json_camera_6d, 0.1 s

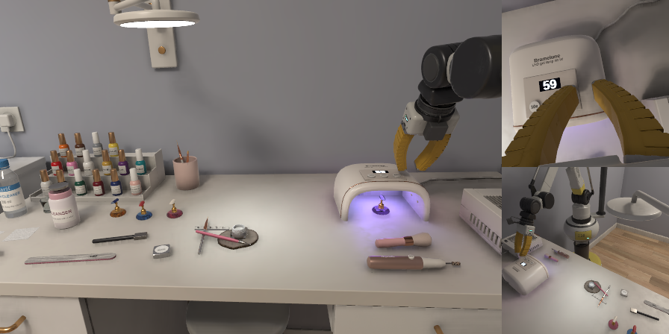R 362 -2 769, 8 66 75, 99 -1 -10, 21. Camera 379, -5 -95 -32
{"arm": {"position": [0.362, -0.002, 0.769], "rotation": [0.062, -0.752, 0.656, 0.995, -0.007, -0.102], "gripper": 0.021}}

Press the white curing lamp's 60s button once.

{"arm": {"position": [0.362, -0.010, 0.766], "rotation": [0.062, -0.753, 0.656, 0.995, -0.007, -0.102], "gripper": 0.061}}
